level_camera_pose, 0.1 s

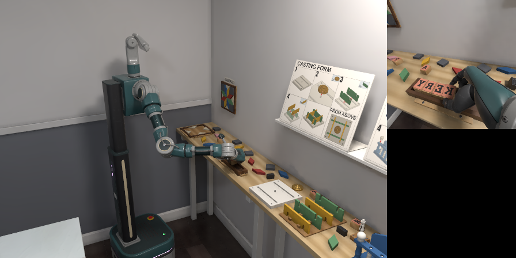R 210 831 1677, -19 77 60, 91 -9 40, 22, tips 16 20 124, 15 70 125, 7 45 62, -10 43 56, -22 42 51. Base. Camera 882, -1 36 93, 100 2 0
R553708669481577560591491540022t500500500i500500500m500500500r500500500l500500500 B500500500

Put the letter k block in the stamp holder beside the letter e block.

R553709670477578559592497540007t502512498i501488498
